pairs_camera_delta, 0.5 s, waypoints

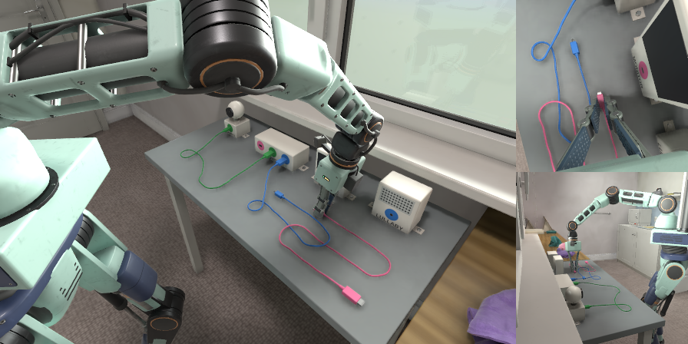R 168 96 770, -9 68 73, 74 -45 51, 12. Base. Camera 578, -5 -79 -61

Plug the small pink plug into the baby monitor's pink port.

position x=-1 y=-7 z=-1 rotation rx=+0.1 ry=+2.6 rz=+2.1 grip=-12
